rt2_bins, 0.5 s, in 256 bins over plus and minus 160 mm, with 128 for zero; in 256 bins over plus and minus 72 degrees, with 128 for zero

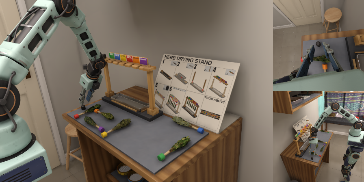R 476 392 76, -7 56 -82, 99 15 2, 36. Base. Camera -26 -653 529, 60 72 -36, 74 -67 -10

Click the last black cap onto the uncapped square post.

0 125 145 103 128 128 128 189 128 128 128
